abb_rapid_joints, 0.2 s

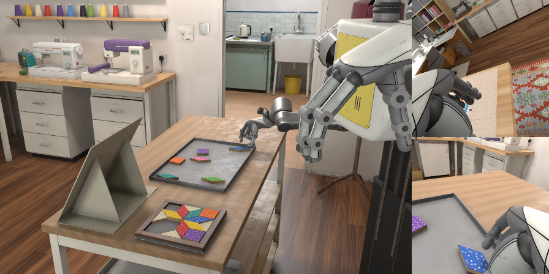R joints -42 20 17 126 1 -53 84, 260 -576 43, 46 11 -88, 22 -98 0, 30, tips 15 19 122, 16 83 124, 7 47 80, -11 43 72. L joints -14 81 55 127 91 -96 27, 404 541 481, 0 0 -100, -100 0 0, 104, tips 9 10 133, 25 -112 135, 7 -113 135, -11 -113 131. Torso joints 824. Base. Camera 645 952 651, -13 -93 -35, -99 14 0
T_ROB_R: MoveAbsJ [-42.1,19.8,16.6,126.1,1.2,-53.0,84.5], vmax, fine, tool0;
T_ROB_R: g_MoveTo 29.6;
T_ROB_R: Set_thumb [14.5,19.3,122.2];
T_ROB_R: Set_index [16.2,82.8,124.0];
T_ROB_R: Set_middle [6.9,47.4,80.0];
T_ROB_R: Set_ring [-10.7,43.0,71.6];
T_ROB_L: MoveAbsJ [-13.8,80.8,55.2,127.5,90.7,-96.0,27.4], vmax, fine, tool0;
T_ROB_L: g_MoveTo 103.7;
T_ROB_L: Set_thumb [8.8,9.9,133.1];
T_ROB_L: Set_index [24.9,-112.5,134.8];
T_ROB_L: Set_middle [6.5,-112.6,135.3];
T_ROB_L: Set_ring [-11.4,-113.2,131.3];
Set_torso [823.6];
Set_base [0.0,0.0,0.0];

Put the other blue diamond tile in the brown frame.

T_ROB_R: MoveAbsJ [-41.7,19.2,17.1,125.5,0.6,-53.1,84.8], vmax, fine, tool0;
T_ROB_R: g_MoveTo 30.0;
T_ROB_R: Set_thumb [14.7,19.2,122.2];
T_ROB_R: Set_index [16.1,82.2,124.0];
T_ROB_R: Set_middle [6.9,47.4,80.1];
T_ROB_R: Set_ring [-10.7,43.5,71.2];
